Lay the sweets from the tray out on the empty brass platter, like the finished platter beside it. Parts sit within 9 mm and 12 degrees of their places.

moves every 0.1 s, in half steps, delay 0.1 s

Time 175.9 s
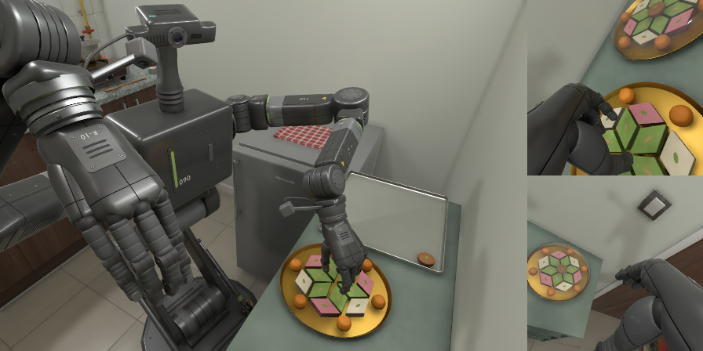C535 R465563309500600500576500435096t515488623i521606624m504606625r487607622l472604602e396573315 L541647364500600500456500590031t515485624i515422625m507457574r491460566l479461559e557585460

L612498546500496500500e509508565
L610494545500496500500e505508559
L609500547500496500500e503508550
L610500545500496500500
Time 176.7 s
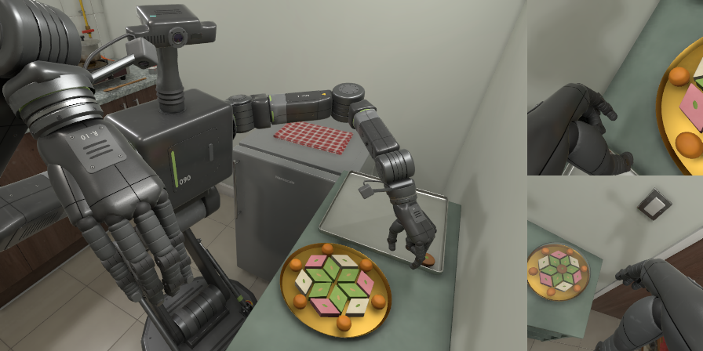C535 R465563309500600500576500435096t515488623i521606624m504606625r487607622l472604602e396573315 L585647382500600500451500587031t515485624i515422625m507457574r491460566l479461559e560590481

L582498534498498499500e501508503
L553498524
L525496512
hold
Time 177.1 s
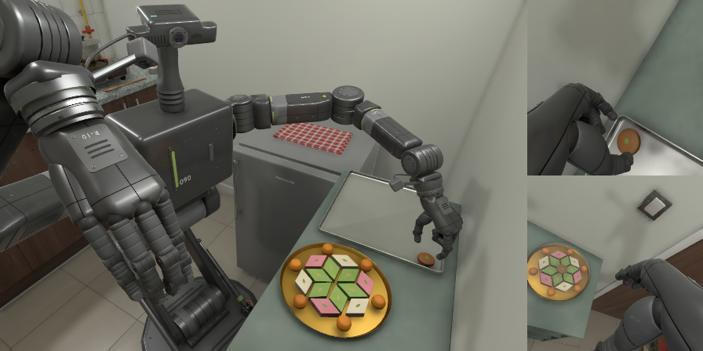C535 R465563309500600500576500435096t515488623i521606624m504606625r487607622l472604602e396573315 L603648389499600500450500586031t515485624i515422625m507457574r491460566l479461559e560592482

hold
hold
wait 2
L498496499
hold
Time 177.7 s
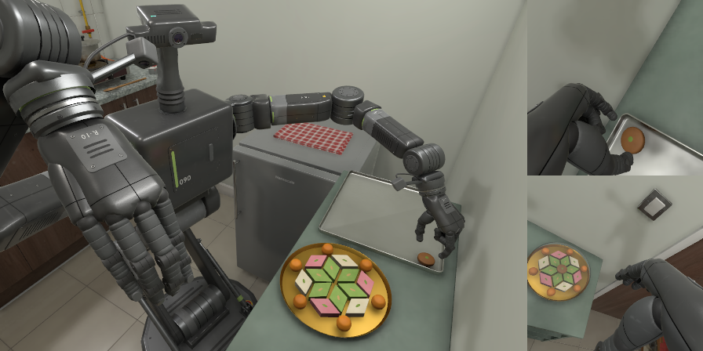C535 R465563309500600500576500435096t515488623i521606624m504606625r487607622l472604602e396573315 L604648390500600500450500586031t515485624i515422625m507457574r491460566l479461559e560592482

hold
L497498501
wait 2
L499522502
L499544502501498498500
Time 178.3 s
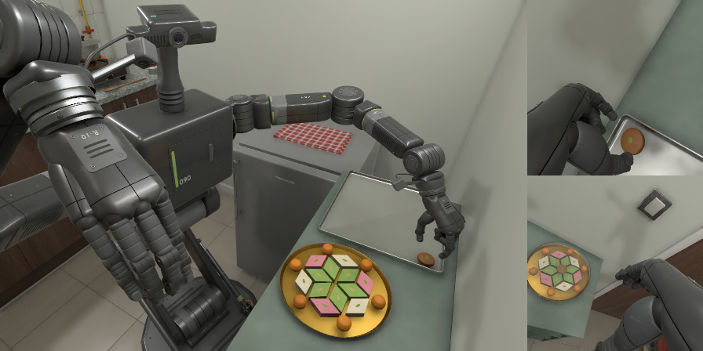C535 R465563309500600500576500435096t515488623i521606624m504606625r487607622l472604602e396573315 L604648389500600500450500586031t515485624i515422625m507457574r491460566l479461559e560592482

L498550503
L497536501500500500500t500497500i500503500
L499522502t500495500i500505500
L499510502
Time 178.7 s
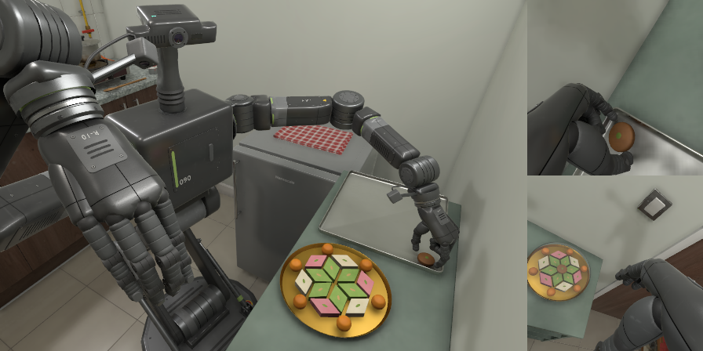C535 R465563309500600500576500435096t515488623i521606624m504606625r487607622l472604602e396573315 L603657389500600500449500586029t515484624i515423625m507457574r491460566l479461559e560596481

L499502502t500496500i500504500
Lt500497500i500504500
Lt500497500i500504500
Lt500496500i500499500
Lt501498500i501502500
